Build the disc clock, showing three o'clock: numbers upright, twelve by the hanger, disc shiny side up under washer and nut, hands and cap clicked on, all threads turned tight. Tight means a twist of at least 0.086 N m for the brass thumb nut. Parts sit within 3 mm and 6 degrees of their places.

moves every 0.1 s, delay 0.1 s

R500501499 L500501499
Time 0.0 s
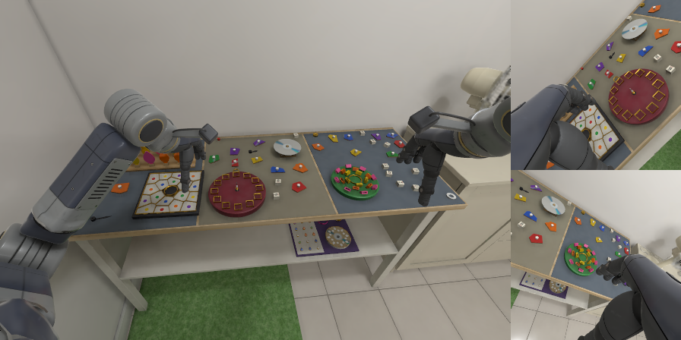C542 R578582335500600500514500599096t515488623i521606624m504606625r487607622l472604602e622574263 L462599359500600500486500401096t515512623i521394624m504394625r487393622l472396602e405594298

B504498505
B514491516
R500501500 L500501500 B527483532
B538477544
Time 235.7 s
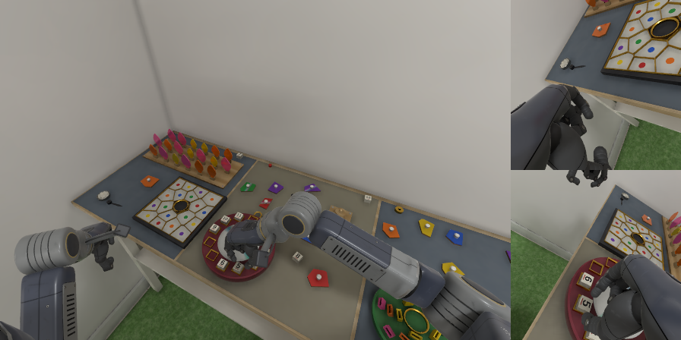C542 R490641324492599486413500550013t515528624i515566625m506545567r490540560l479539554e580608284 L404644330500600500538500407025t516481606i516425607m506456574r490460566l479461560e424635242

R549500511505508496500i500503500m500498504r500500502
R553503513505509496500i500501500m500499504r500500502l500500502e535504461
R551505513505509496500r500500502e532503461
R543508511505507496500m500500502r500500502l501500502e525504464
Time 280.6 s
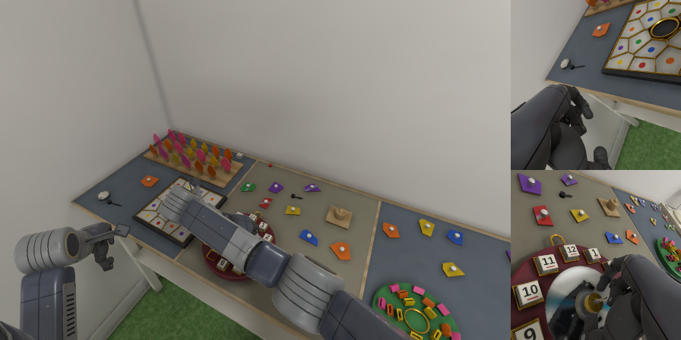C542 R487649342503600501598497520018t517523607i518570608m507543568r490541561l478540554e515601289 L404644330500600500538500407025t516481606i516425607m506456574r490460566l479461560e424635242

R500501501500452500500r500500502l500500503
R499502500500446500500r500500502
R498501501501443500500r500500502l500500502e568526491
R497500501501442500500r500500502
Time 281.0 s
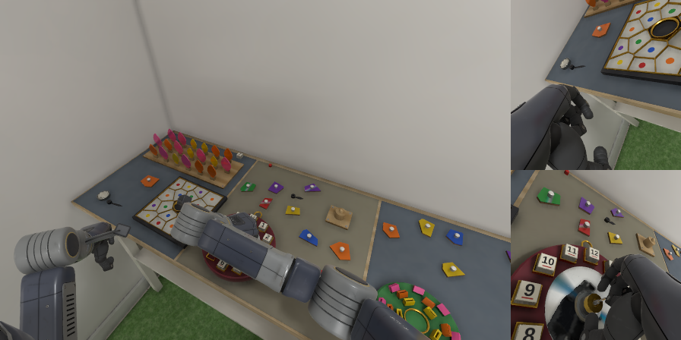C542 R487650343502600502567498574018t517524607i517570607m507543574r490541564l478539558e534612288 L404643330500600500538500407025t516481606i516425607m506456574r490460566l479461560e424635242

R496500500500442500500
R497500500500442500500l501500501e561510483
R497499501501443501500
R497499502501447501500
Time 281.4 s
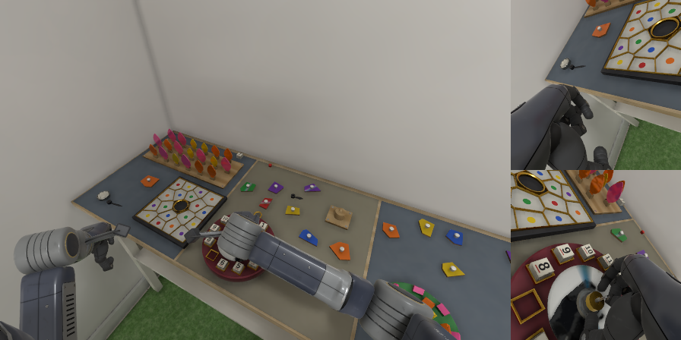C542 R487650343500600502486498599018t517524607i517570607m507543574r490541566l478539559e557617285 L404643330500600500538500407025t516481606i516425607m506456574r490460566l479461560e424635242

R498499502500451501500e538488499
R498500502500453501500
R498500502500455501500
R498500502500455501500
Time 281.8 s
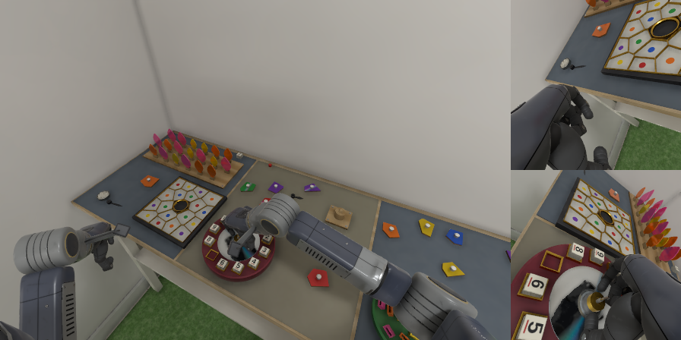C542 R486649343498600502422497562018t517524607i517570607m507543574r490541566l479539560e569611286 L404643330500600500538500407025t516481606i516425607m506456574r490460566l479461560e423635242

R498499502500455501500
R497499502500454500500t500503499i500498500
R497500501500452500500t501505499i501490500
R497500500500450501500
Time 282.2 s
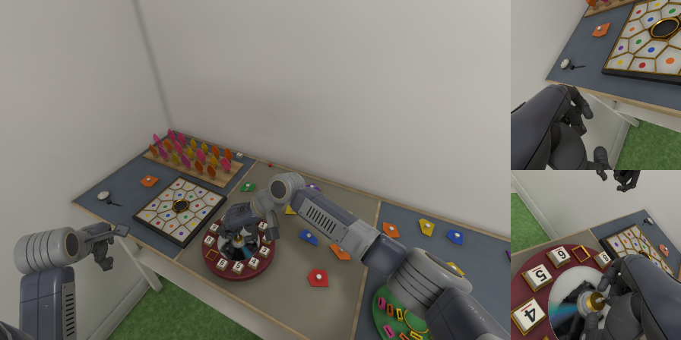C542 R486649343497600500400497499017t517524607i517570607m507543574r490541566l479539560e564603294 L404643330500600500538500407025t516481606i516425607m506456574r490460566l479461560e423635242

R497500499500460501500i501495500
R498500500500481500500t500499500i500499499
R500501501500507500500t500503499i501496498m500500499r500500499l500500499
R501502501500531499500t500508497i502492496m500500497r500500497l500500497e548521484
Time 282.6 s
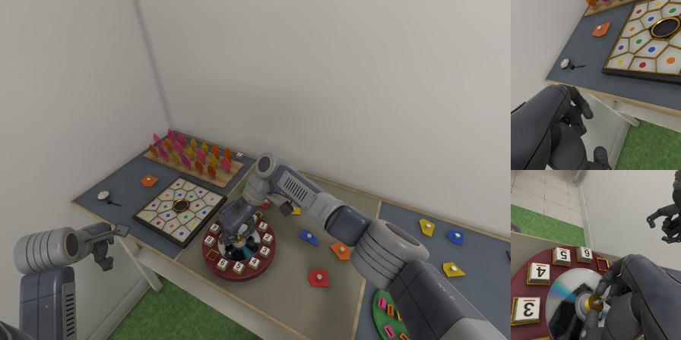C542 R485649343497600498415496448012t518527607i518563608m507543574r490541566l479539560e549594301 L404643330500600500538500407025t516481606i516425607m506456574r490460566l479461560e424635242

R501502501500545499500t500511496i502488494
R500502500500548500500t501510496m500500497r500500497l501500497
R500502500500548500500t501511495i502486493m500500497r500500497l501501498
R500502500500546500500m500500497l501501498
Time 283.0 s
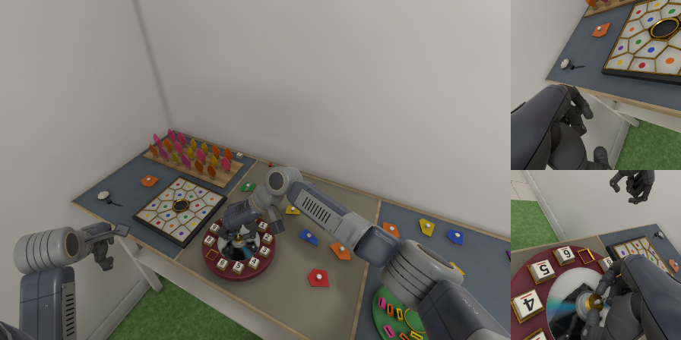C542 R485649343497600500400497502010t517528606i518564608m507543571r490540563l479539557e565603294 L404643330500600500538500407025t516481606i516425607m506456574r490460566l479461560e423635242

R500502500500545500500m500500497r500500497l500500498
R500502500500544500500m500500497l500500498
R500502499500545499500t501511495m500500497r500501497l500500498
R500502499500546499500e492517486
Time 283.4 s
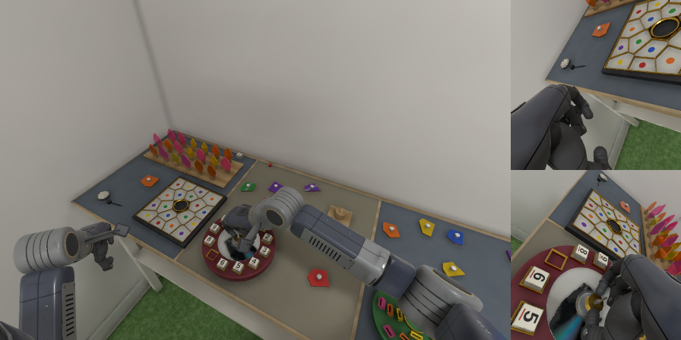C542 R486649343497600501423497564010t517529607i518564608m507543567r490540560l479540554e570610287 L404643330500600500538500407025t516481606i516425607m506456574r490460566l479461560e423635242

R500502499500549499500m500501498r500501498l500501498
R500502499500554499500e473510497
R499502499500557499500
R499502499500558499500i503486493m500501499r499501499l500501499
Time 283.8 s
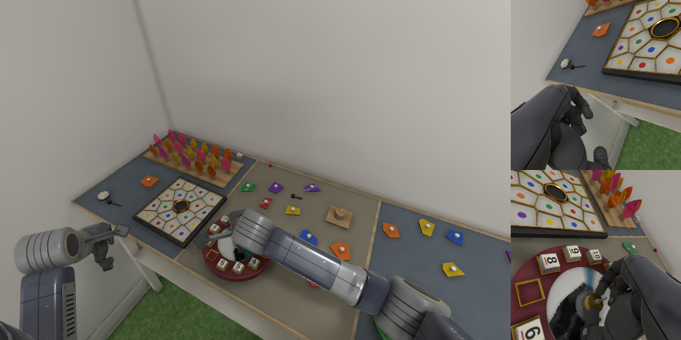C542 R486649343499600502486497599010t518529607i518564608m507544564r490541557l479541552e558615286 L404644330500600500538500407025t516481606i516425607m506456574r490460566l479461560e424635242

R499502499500559499500e456492507
R499502499500559499500
R498502499500556499500
R497502500500553499500
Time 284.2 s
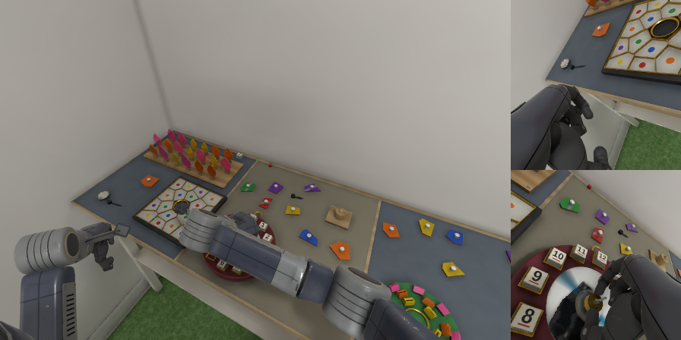C542 R487649343501600502568497574011t518528607i519563608m507545563r490542556l478542551e534610290 L404643330500600500538500407025t516481606i516425607m506456574r490460566l479461560e424635242

R497503501499545500500
R497503501500525500500
hold
hold
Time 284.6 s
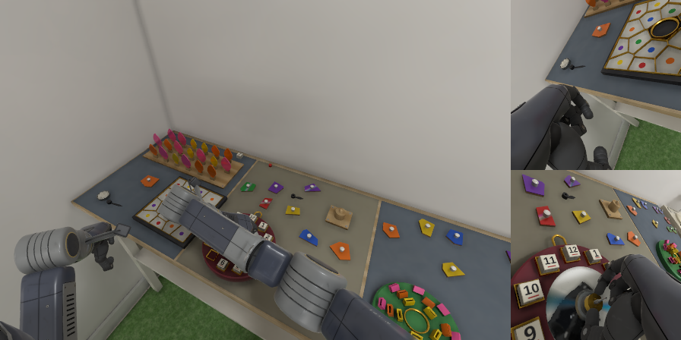C542 R486649342503600501598497521011t517529607i519563608m507545563r490542556l478542551e516600289 L405643330500600500538500407025t516481606i516425607m506456574r490460566l479461560e424635242

Rt501510495i501487494r500501499
Rt500505498i500494498
Rt500499500i501500500r500499500
Rt500498500i501502500r500499501
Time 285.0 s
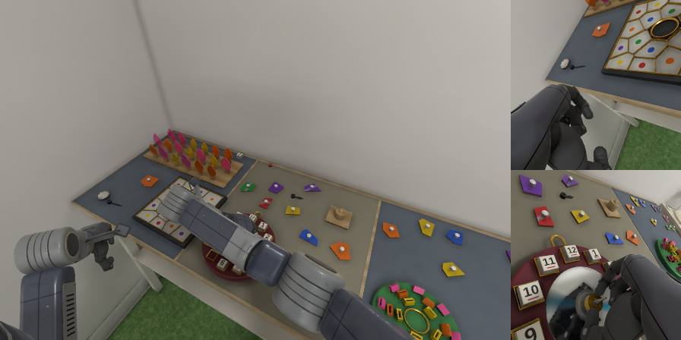C542 R486649342502600501598497520011t518529607i518563608m507545563r490543556l478542551e515600290 L404643330500600500538500407025t516481606i516425607m506456574r490460566l479461560e424635242

Rt499496501i500503500
Rt499495501i499504500
Rt499496500i499506500m500499504r500500502l500499501
R498501501t500499499i499504500m500498507r500497503l501498505
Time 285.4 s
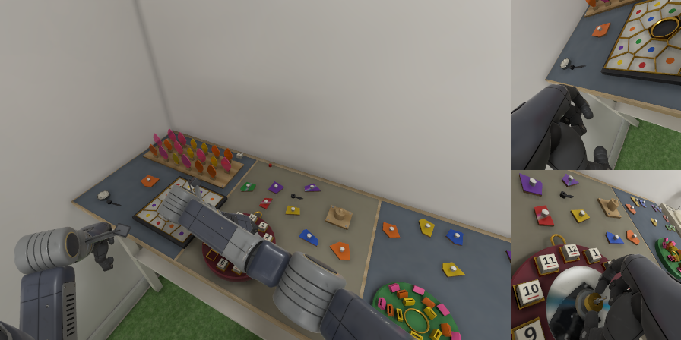C542 R486649342503600501598497521016t517525608i519566608m507545563r490542557l478542551e516601289 L404643330500600500538500407025t516481606i516425607m506456574r490460566l479461560e424635242

Rm500498508r500499506l500499504
R498501501500486500500m500500506r500499504l501498504e529516503
R499501502500465500500m500500504r500500503l501498503
R500501501500451500500r500500502l501499503
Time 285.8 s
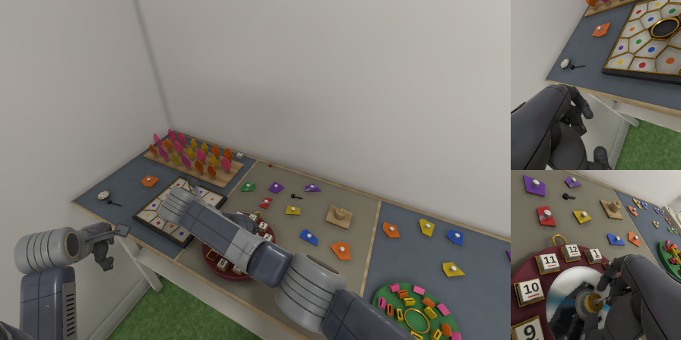C542 R487649342502600501596497528018t517524607i518570608m507543571r490540562l478540555e519602290 L405644330500600500538500407025t516481606i516425607m506456574r490460566l479461560e424635242

R499501501500445500500r500500502e567530496
R498501500500443500500m500500501r500500502
R497500500501442500500r500500502l500500502e569520487
R496499501501442500500
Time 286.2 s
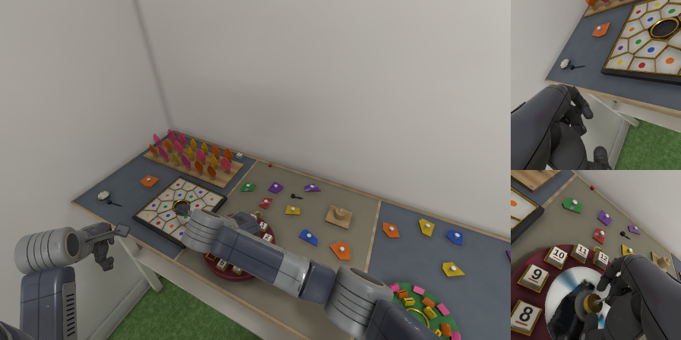C542 R487650343501600502547498588018t517524607i518570608m507543574r490540564l479539558e541613289 L404643330500600500538500407025t516481606i516425607m506456574r490460566l479461560e424635242

R497500500500442500500l500500501e562508483
R497500501500444501500
R497500501500448501500
R498500502501451501500e538487499
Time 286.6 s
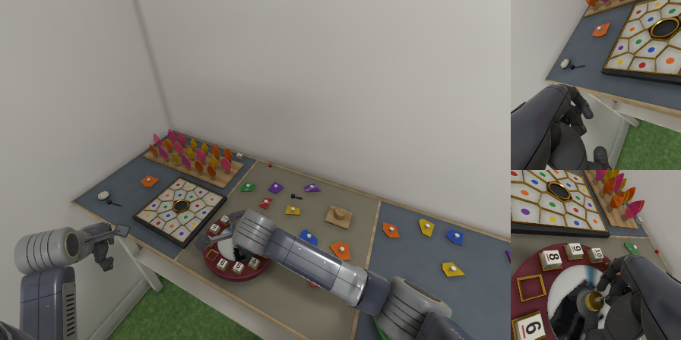C542 R486650343499600502464498593018t517524607i518570608m507543574r490540566l479539560e562615285 L404644330500600500538500407025t516481606i516425607m506456574r490460566l479461560e424635242

R498500503501454501500
R498499502500456501500
R498499502499456501500
R498500502499455500500
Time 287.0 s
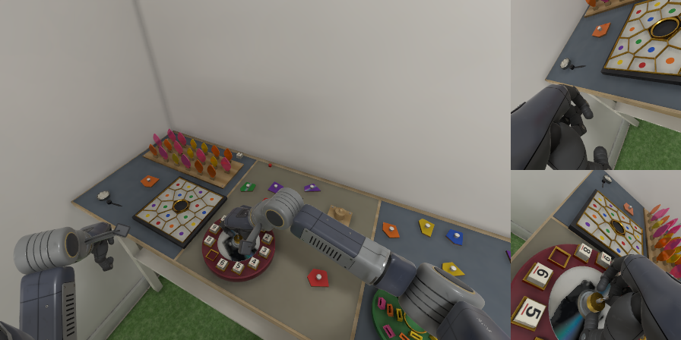C542 R486650343498600502412497548018t517524607i518570608m507543574r490540566l479539560e571608289 L404643330500600500538500407025t516481606i516425607m506456574r490460566l479461560e423635242

R497500501500454501500t500503500i500497500
R497500500500452501500t500510500i500494500
R497500500500450501500t500508500
R497499500501461501500t500502500i500494500
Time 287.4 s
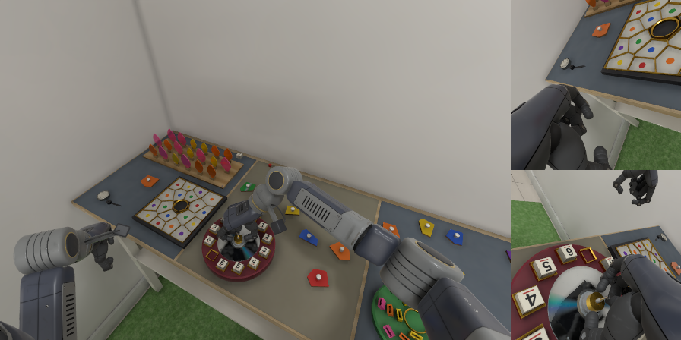C542 R486650343497600499402497481014t517527607i518568608m507543574r490540566l479539560e560600297 L404643330500600500538500407025t516481606i516425607m506456574r490460566l479461560e423635242

R497499500501481501500t500497498i501497498
R498501500500506499500t500503496i501494496m500500498r500501498l500501498
R500502501500531499500t501510495i502491495m500500497r500500497l501500497e547520485
R501502501500545499500t501508497i501495498m500500497r500500497l501500497
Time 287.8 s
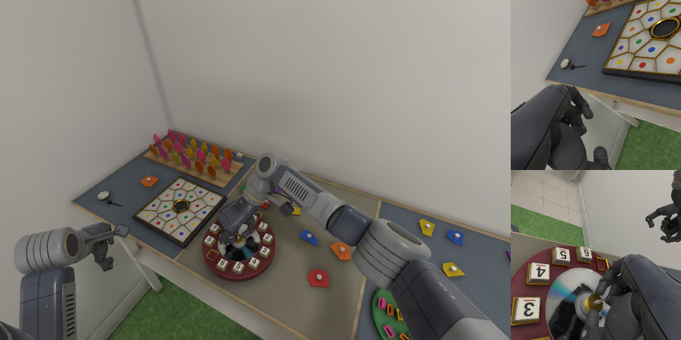C542 R485649343497600498412496453011t517527606i518563607m507543574r490540565l478539559e552595301 L404643330500600500538500407025t516481606i516425607m506456574r490460566l479461560e424635242

R500502500500549500500i501494498m500500497r500500497l501500497
R500502499500548500500i501493497m500500497r500500497e539528469
R500502499500546500500m500500497r500500497l500500498e526528470
R499502500500545500500i501492497m500500497r500501497l500500498
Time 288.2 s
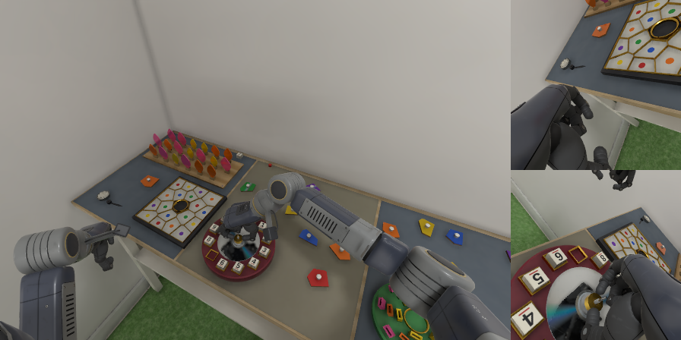C542 R486649343496600500402496520010t517529606i518565607m507543570r490540561l479539555e568605292 L404643330500600500538500407025t516481606i516425607m506456574r490460566l479461560e423635242

R499502500500546500500
R499502499500547499500t500506497m500500497l500501498
R499502499500548499500
R499502499500552499500m500501498r500501499l500501499
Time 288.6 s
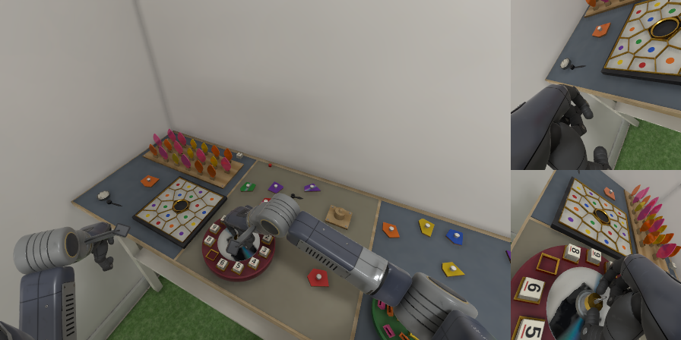C542 R486649343497600502436497577010t518529606i518565607m507543566r490541559l479540553e567613285 L404643330500600500538500407025t516481606i516425607m506456574r490460566l479461560e423635242

R499502499500556499500e470509498
R499502500500558499500
R499502500500559499500
R499502500500559499500e456490508
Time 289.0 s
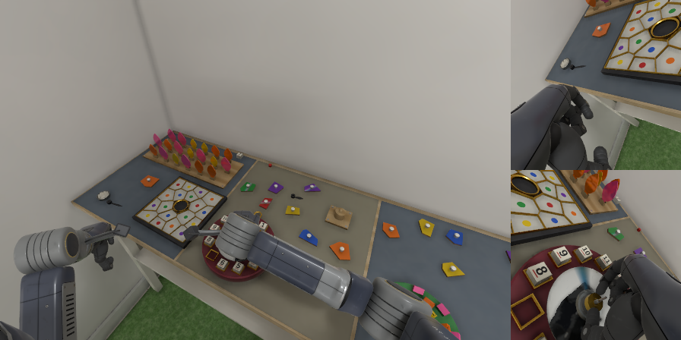C542 R486649343499600503512497599010t517529606i518564607m507544564r490542558l478541552e551616286 L404643330500600500538500407025t516481606i516425607m506456574r490460566l479461560e423635242

R499502500500558499500
R499502500499556499500
R498502501499553499500
R498503501500541499500
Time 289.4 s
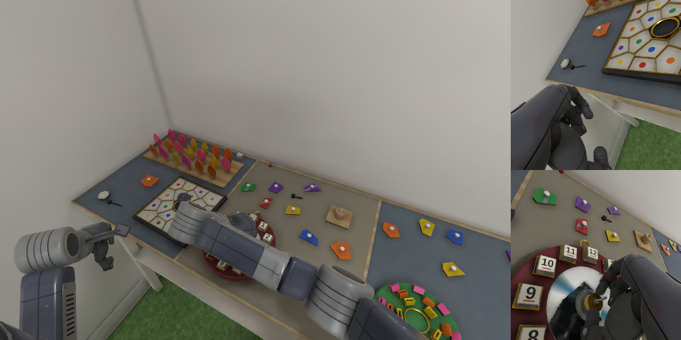C542 R487649343502600502583498555010t518529606i518564607m507544564r490542558l478541552e527608289 L404643330500600500538500407025t516481606i516425607m506456574r490460566l479461560e424635242

R498503501500521499500
hold
hold
Rt500505497i501494497
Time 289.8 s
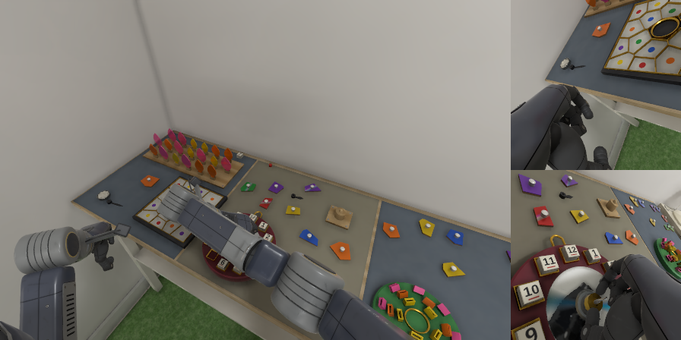C542 R486649342503600500598497520010t518529606i518564607m507544564r490542558l478541552e515600289 L405643330500600500538500407025t516481606i516425607m506456574r490460566l479461560e424635242

Rt500502499i501498499
Rt500499500i500501500
Rt500498500i500502500
Rt499496500i499504500
Rt499496500i499504500
Rt499496500
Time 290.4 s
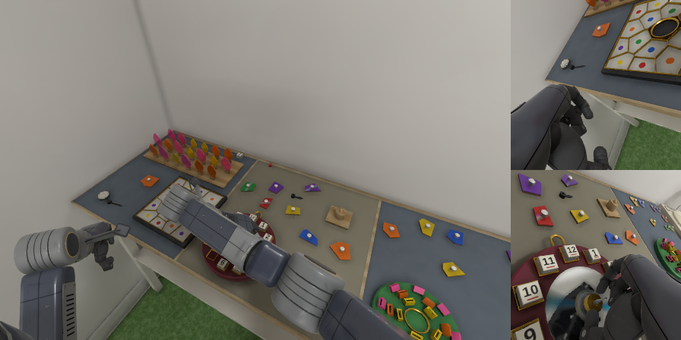C542 R487649342503600500598497520014t518526606i517567607m507544564r490542558l478541552e515600289 L404643330500600500538500407025t516481606i516425607m506456574r490460566l479461560e424635242

Rt500498500i500502500m500500502r500500501l500500501
R497501501500498500500m500499505r500499504l501498503
R498501501500481500500m500500506e534521502
R499501502500461500500m500500506r500500504l501498503
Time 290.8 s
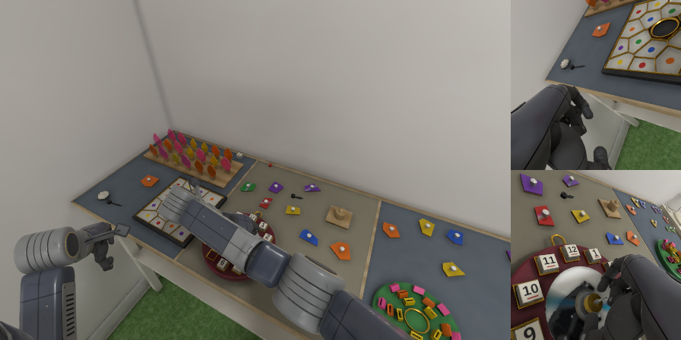C542 R487649342503600500597497525018t517523606i517570607m507544568r490541560l479539554e516601289 L404643330500600500538500407025t516481606i516425607m506456574r490460566l479461560e424635242

R499502501500450500500m500500505r500501503l500500502
R499501500501445501500r500500503l500500502e568530493
R498500500501443501500l500500502
R497500500500442500500
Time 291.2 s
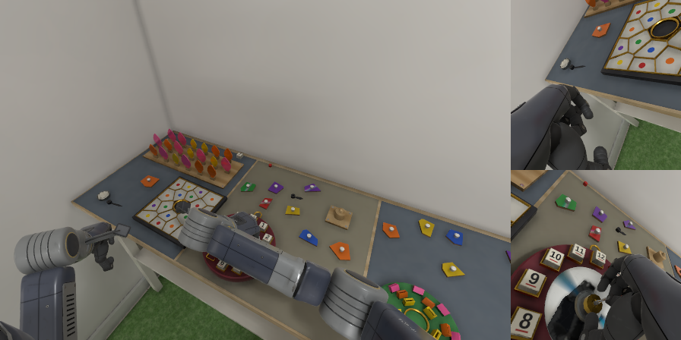C542 R487650343501600502553497585018t517523606i517570607m507544574r490541564l479539557e536612289 L404644330500600500538500407025t516481606i516425607m506456574r490460566l479461560e424635242

R496500501500442500500r500499502l500500502e564515484
R497500501501442501500e561507485
R497500501501444501500
R497499501501448501500
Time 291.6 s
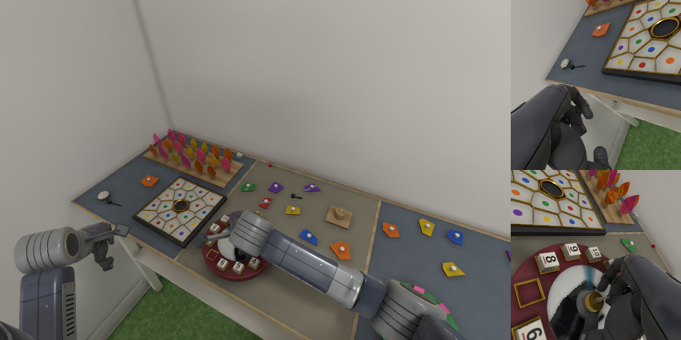C542 R487650343499600502470497595018t517523606i517570607m507544574r491540566l479538559e559617285 L404643330500600500538500407025t516481606i516425607m506456574r490460566l479461560e423635242

R498499502500452501500
R498500502500454500500
R498500503500455500500
R498500502500455501500
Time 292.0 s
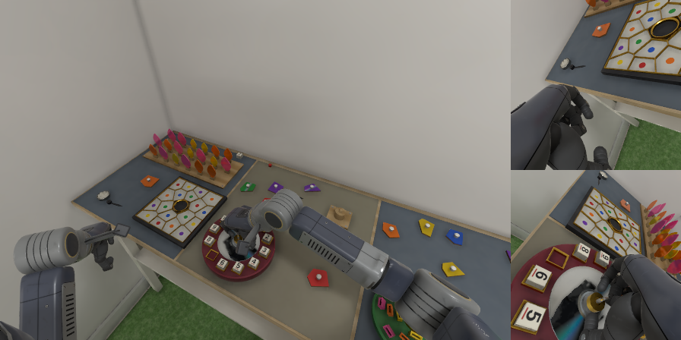C542 R486650343498600502414497551018t517523606i517570607m507544574r491540566l479539559e569611287 L404643330500600500538500407025t516481606i516425607m506456574r490460566l479461560e423635242

R498499501500454501500
R497499501500453501500t500505500i500496500
R497500501500451500500t500508501i500495501
R497500500500451500500t500504499i500497499r500500499l500501499
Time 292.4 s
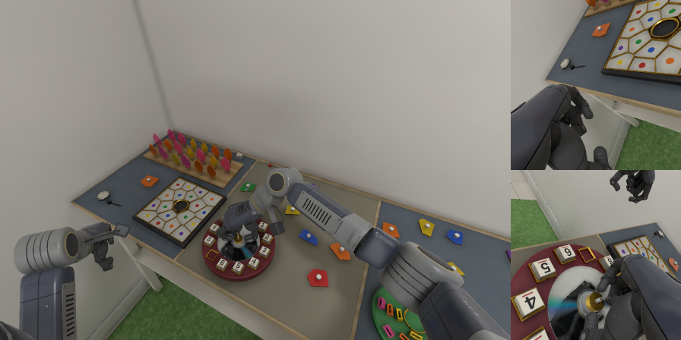C542 R486650343497600499401497485015t517526606i517568607m507544574r491540566l479539559e563603295 L404643330500600500538500407025t516481606i516425607m506456574r490460566l479461560e423635242

R497499499500467501500t500502500i500500501r499500500l500501500
Rt500498499i501497499
R500502501500514500500t500505498i501493498m500500498r500501498l501500499e530510492
R500502501500537499500t500504498i501494497m500500497r500500497l501500497
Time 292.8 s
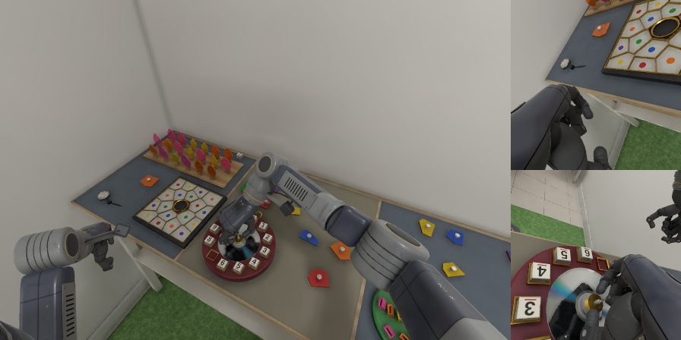C542 R485649343496600498413496451012t517527606i518565607m507544574r490540566l478539559e550595301 L404643330500600500538500407025t516481606i516425607m506456574r490460566l479461560e424635242

R501502500500547499500t500503499i500497499m500500497
R500502500500548500500i501496499m500500497r500500497
R500502500500548500500t501503499i501495499l500501499e539521473
R500502500500546500500i501494498m500500498r500501498l500501499
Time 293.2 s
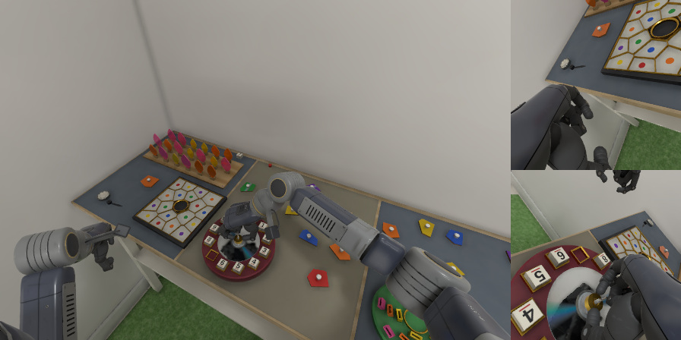C542 R486649343496600500401496516010t517529606i518564607m507544570r490540562l479539556e565604293 L404643330500600500538500407025t516481606i516425607m506456574r490460566l479461560e424635242

R499502500500544500500
R499502500500544499500
R499502499500545499500
R499502499500547499500t500504498i501493497m500500499r500501499l500500499
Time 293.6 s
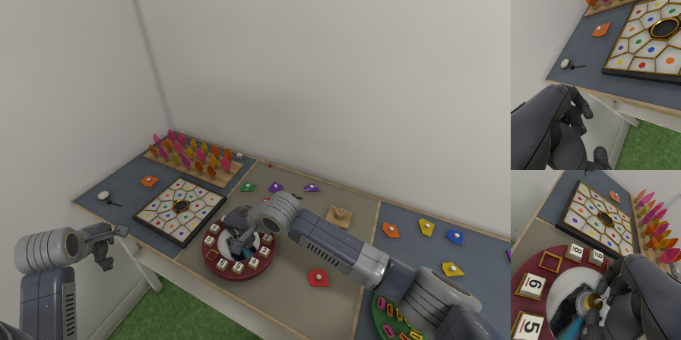C542 R486649343497600502432497573010t518529606i518564607m507544568r490541561l479540555e570610287 L404643330500600500538500407025t516481606i516425607m506456574r490460566l479461560e423635242

R499502500500551500500
R499502500500556499500e470510498
R499502500500559499500t500506498i501492497m500500499r500500498l500500499
R499502500500559499500e457496507
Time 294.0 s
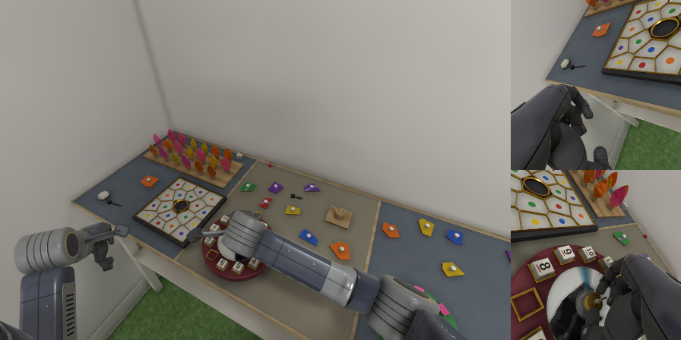C542 R486649343499600502503498600010t518529606i518564607m507544568r490542560l478540555e556615286 L404643330500600500538500407025t516481606i516425607m506456574r490460566l479461560e423635242

R499502500500559499500t501507497i502491496m500501498l501500499
R499503500500559498500t501509496i502489496r500501499l501501499
R498503500500556498500
R498503501500553499500t501511495i502488495m500500499r500501498l500501499e462477504
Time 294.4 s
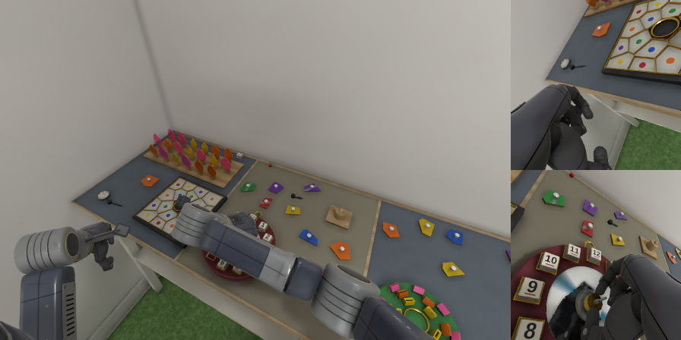C542 R487649343502600502579498562010t518529606i518564607m507545566r490542558l479541553e532610290 L404643330500600500538500407025t516481606i516425607m506456574r490460566l479461560e424635242

R498503501500540499500
R498503501500519499500t501512495i502487494m500500498l500500499
hold
hold
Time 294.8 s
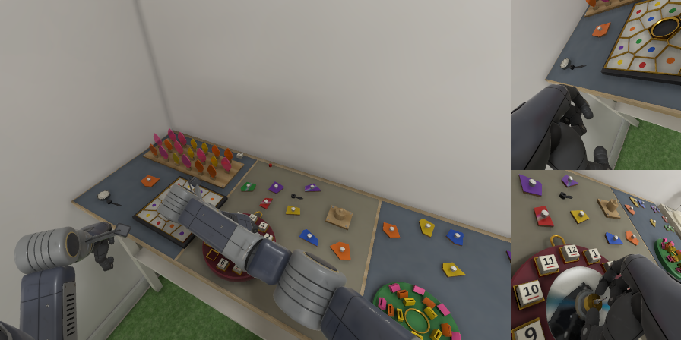C542 R487649342503600501598497520010t518529607i518564608m507545564r490543557l478542552e516600290 L405643330500600500538500407025t516481606i516425607m506456574r490460566l479461560e424635242

hold
Rt500506497i501493497
Rt499500500i500499500
Rt500498500i500501500
Rt500497500i500503500
Rt499495500i499505500
Rt499495500i499506500m500499503r500499502l500499502
